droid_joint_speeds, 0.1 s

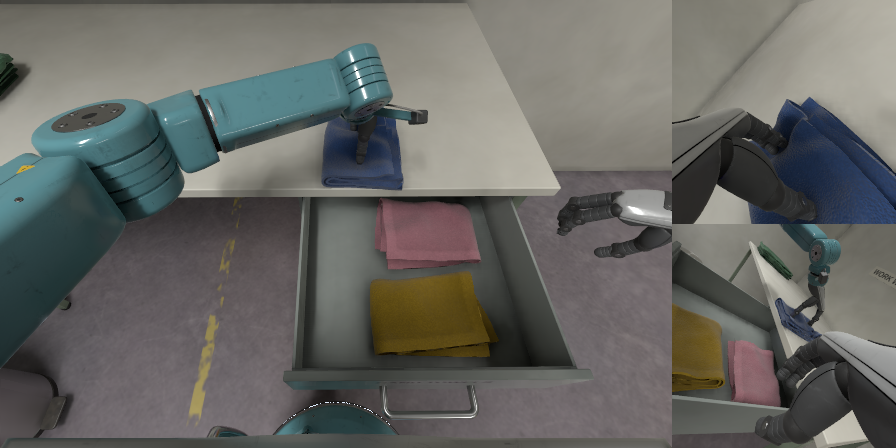R joints 42 97 -56 107 148 -39 -86, 417 -382 840, 13 20 -97, 52 82 24, 50, tips 15 15 125, 21 79 125, 4 80 125. L joints 88 -1 -85 63 40 -72 69, 642 -46 828, 1 0 -100, -100 1 -1, 72, tips 15 -8 127, 21 -95 127, 4 -96 126. Torso joints 215. Base. Head 0 57. Camera 177 0 1255, 54 0 -84, 0 -100 0

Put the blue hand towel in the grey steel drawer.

[0.00, 0.00, 0.00, 0.00, 0.00, 0.00, 0.00, 0.48, 0.000, 0.000, 0.000, 0.000, 0.000, 0.000, 0.000, 0.000, 0.000, -0.04, 0.13, -0.01, 0.38, -0.07, -0.17, 0.19, 0.29, -0.003, 0.027, -0.006, 0.000, -0.010, -0.003, 0.000, 0.000, 0.000, 0.000, 0.000, 0.000, 0.00, 0.00, 0.00]
